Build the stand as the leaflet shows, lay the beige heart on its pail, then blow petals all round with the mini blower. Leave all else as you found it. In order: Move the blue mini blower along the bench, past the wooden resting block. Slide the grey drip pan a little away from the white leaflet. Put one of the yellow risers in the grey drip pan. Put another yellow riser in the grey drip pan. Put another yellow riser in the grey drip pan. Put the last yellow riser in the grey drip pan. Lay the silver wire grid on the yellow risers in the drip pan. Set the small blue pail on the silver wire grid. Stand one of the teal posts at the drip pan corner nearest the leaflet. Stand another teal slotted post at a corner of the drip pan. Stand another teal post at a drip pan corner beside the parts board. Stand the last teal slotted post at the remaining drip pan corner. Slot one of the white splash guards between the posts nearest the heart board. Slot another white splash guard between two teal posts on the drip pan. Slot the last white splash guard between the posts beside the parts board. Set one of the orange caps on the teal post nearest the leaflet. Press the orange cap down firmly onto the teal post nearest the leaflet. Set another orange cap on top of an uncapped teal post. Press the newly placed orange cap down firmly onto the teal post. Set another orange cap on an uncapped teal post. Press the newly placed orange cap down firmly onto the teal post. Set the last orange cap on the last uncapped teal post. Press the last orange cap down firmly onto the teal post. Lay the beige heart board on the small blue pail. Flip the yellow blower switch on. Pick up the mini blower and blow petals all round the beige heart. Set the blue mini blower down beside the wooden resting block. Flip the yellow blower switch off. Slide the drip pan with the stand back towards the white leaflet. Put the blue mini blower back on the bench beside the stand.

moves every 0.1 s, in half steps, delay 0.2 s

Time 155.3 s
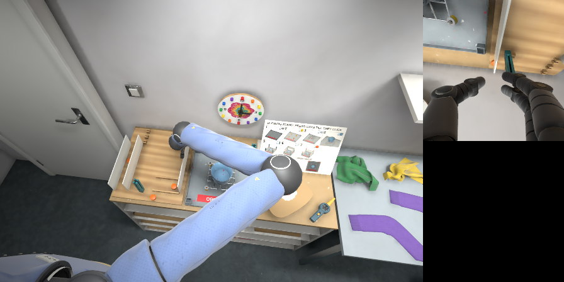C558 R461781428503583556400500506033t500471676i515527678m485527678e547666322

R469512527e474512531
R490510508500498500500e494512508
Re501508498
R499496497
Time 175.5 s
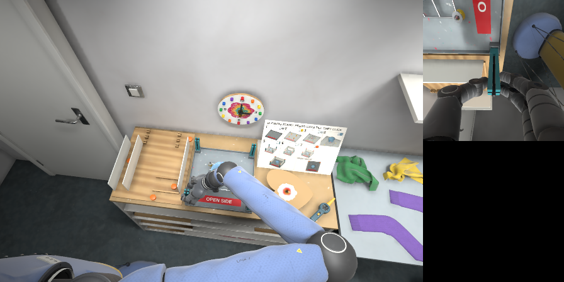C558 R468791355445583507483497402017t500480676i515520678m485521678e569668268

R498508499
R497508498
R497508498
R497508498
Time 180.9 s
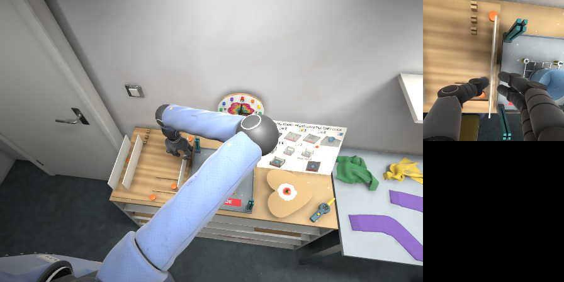C558 R459784404506600507599495488016t500480677i515518678m485519678e528644342

hold
hold
hold
hold
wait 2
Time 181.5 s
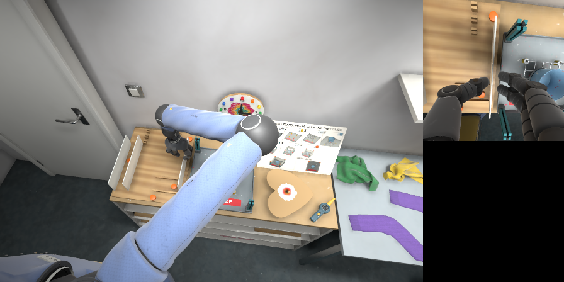C558 R458784404506600508599495487016t500480677i515518678m485519678e528644342

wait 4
R499514502
R499530504501502498500e500538507
R499538504e504558505
R499540504e501552506
R500542500e498538506
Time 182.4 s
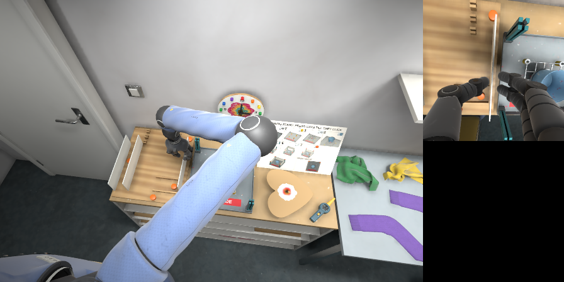C558 R459787405507599508599494487016t500480677i515518678m485519678e528648343

R498540499t500504500i500495500m500496500e494530508
R497534498t500505500i500494500m500495500e495528507
R497528498t500505500i500494500m500495500
R498514499t500505500i500494500m500495500
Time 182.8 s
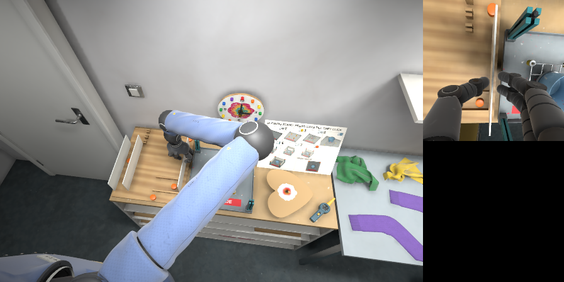C558 R459797406507599508599494486014t500481677i515517678m485518678e527656344

Rt500505500i500494500m500495500
Rt500505500i500495500m500495500
Rt500501500i500498499m500499500
Rt500511494i500491495m500492496
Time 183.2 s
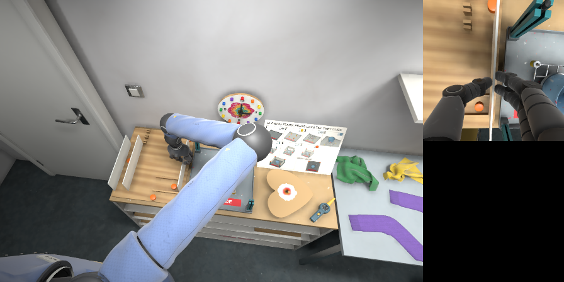C558 R459801406507599508599494486002t500487677i515511679m485512678e527659345

Rt500521488i500483491m500484492
Rt500528484i500477488m500479489
Ri500478489
hold
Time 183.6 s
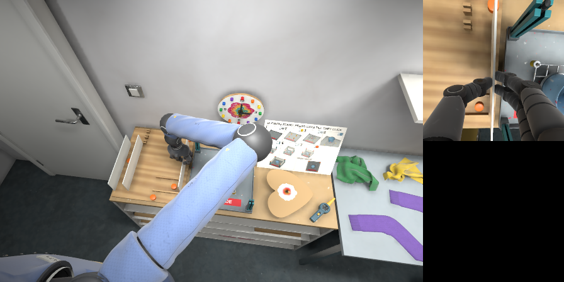C558 R459801406507599508599494486000t500489676i515509678m485510678e527659345

hold
hold
R497496498
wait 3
R499472497
R499442497
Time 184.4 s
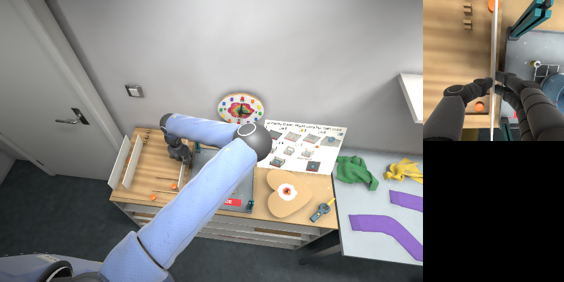C558 R459801406507599508599494486000t500489676i515509678m485510677e527659345

R497410498
R497390498
R504382498e510438478
R513388495e515440471
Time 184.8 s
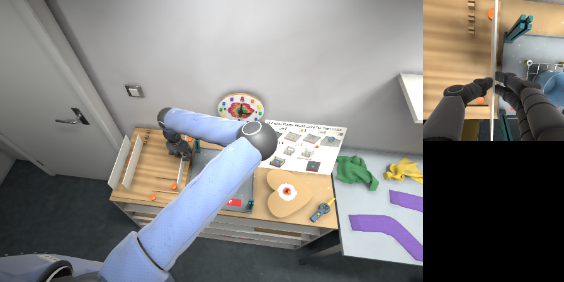C558 R459787405507599508599494486000t500489676i515509678m485510677e529653342

R531408490498500499500e523454463
R554432486e537472450
R581460478e549488437
R601482473498502499500e556500427
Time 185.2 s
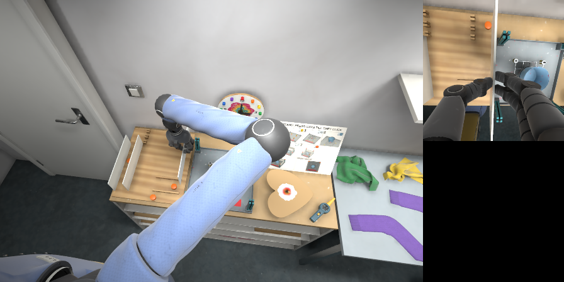C558 R464766404507599508599494487000t500489676i515509678m485510677e533640335

R614494469e558508421
R619500468
R618502470
R618504467499502497500
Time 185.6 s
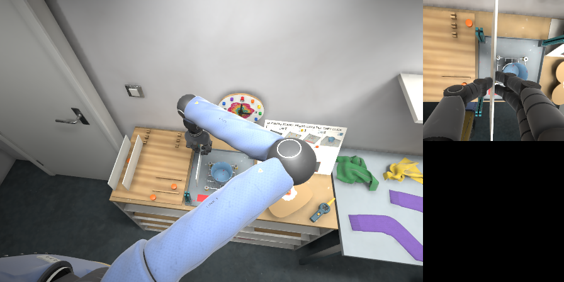C558 R488763399507599508599494486000t500489676i515509678m485510677e546638319

R619502468e543516418
R618502470e536516423
R618500470e532522430
R617500469499502497500e529522430
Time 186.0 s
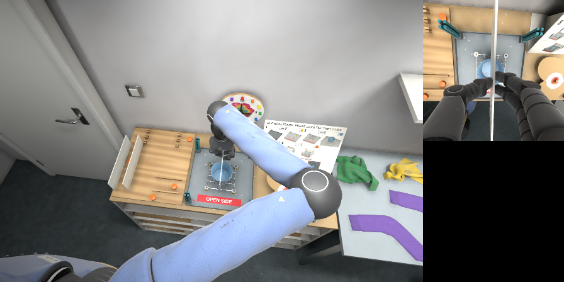C558 R515764392507599507599494485000t500489676i515509678m485510677e557642300

R611502470e522520440
R601502473e519516445
R578500479
R549498485
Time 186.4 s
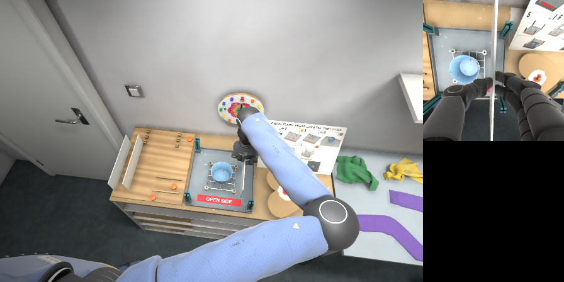C558 R541765386508599507599493484000t500489676i515509678m485510677e564647283

R522496493
R505494496
hold
hold
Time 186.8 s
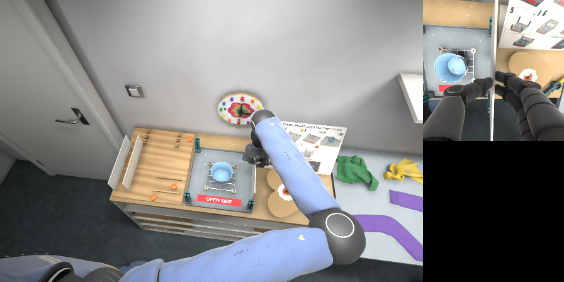C558 R551766384508599507599493484000t500489676i515509678m485510677e566649277

hold
hold
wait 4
R499502502501500498500
R501506503
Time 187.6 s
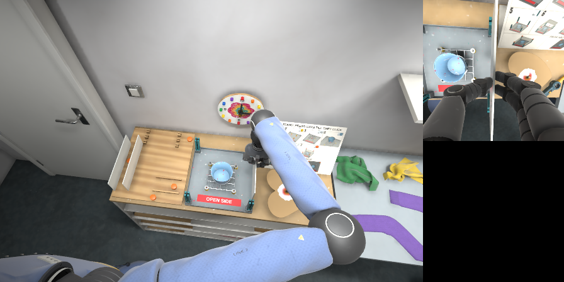C558 R551766384509599507598493484000t500489676i515509678m485510677e566649277

R499508502503500499500
R497508501
hold
hold
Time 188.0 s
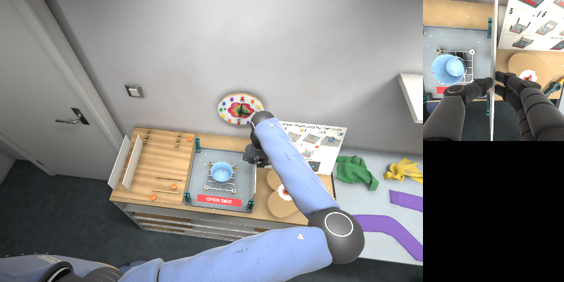C558 R551768384509599508598492484000t500489676i515509678m485510677e566649277

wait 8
R498498496
hold
hold
R498498499
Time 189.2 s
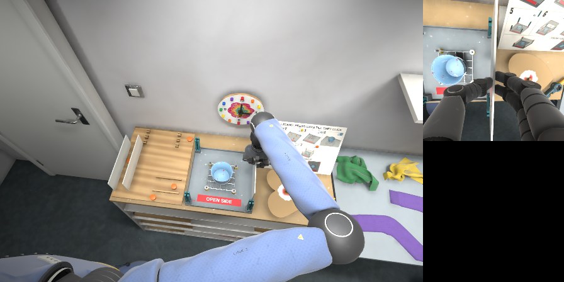C558 R551768384509599508598492484000t500489676i515509678m485510677e566650277

R498502499
R497506498
R497508498
R498506499
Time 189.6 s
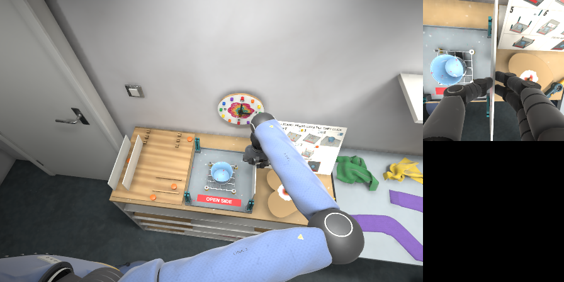C558 R552769384509599508598492484000t500489676i515509678m485510677e566650277

R498502499
hold
hold
hold
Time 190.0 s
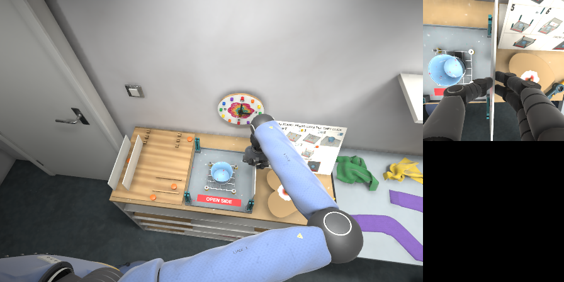C558 R552771384509599508598492484000t500489676i515509678m485510677e566650278

R497516498
R497536498
R498548496e500532510
R497548498
R498550496
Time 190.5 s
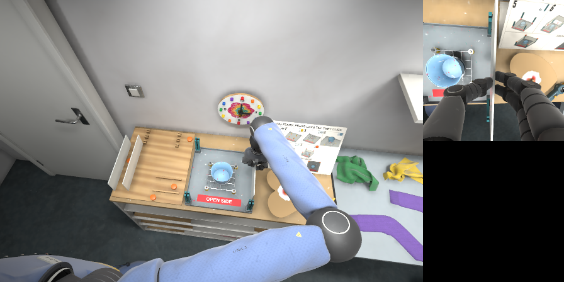C558 R551776384509599508598492484000t500489676i515509678m485510677e566652279

R499546497
R497544498
R497542498
R497532498
